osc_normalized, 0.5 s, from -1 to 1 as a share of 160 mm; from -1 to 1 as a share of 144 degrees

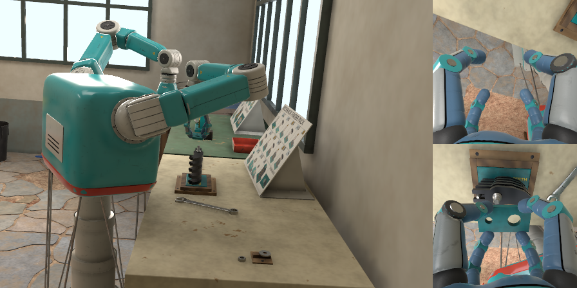R 354 2 193, 4 -2 -100, -95 -30 -3, 45, tips 0 -28 122, 30 0 123, 0 30 122, -30 0 122. L 354 244 210, -1 0 -100, 58 -81 -1, 64, tips 0 39 123, 38 0 123, 0 -39 123, -39 0 123. Base. Camera -468 -1390 549, 53 82 -23, 85 -53 8

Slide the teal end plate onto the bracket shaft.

[0.005, 0.133, -0.083, 0.001, 0.000, -0.013, 0.52, 0.000, 0.000, 0.000, 0.000, 0.000, 0.000, 0.000, 0.000, 0.000, 0.000, 0.000, 0.000, 0.000, 0.000, 0.000, 0.000, 0.000, 0.000, -0.02, 0.000, 0.000, 0.000, 0.000, 0.000, 0.000, 0.000, 0.000, 0.000, 0.000, 0.000, 0.000, 0.000, 0.000, 0.000]
